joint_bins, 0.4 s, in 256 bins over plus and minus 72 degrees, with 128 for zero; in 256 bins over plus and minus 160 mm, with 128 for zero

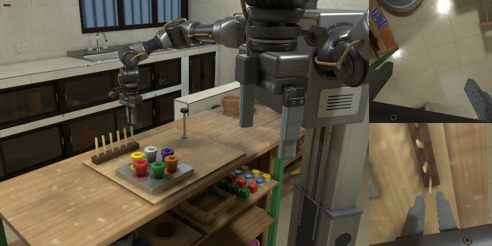R joints 85 68 -111 73 -65 5 -115, 449 -627 152, 0 0 -100, 51 -86 0, 18. L joints -11 136 18 124 -63 37 145, 380 423 490, 0 0 -100, 0 100 0, 110. Torso joints 933. Base. Camera 618 836 677, -26 -90 -35, -96 27 0

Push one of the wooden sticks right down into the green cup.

120 124 128 122 136 129 128 43 128 128 128 128 128 128 128 255 128 128 128 128
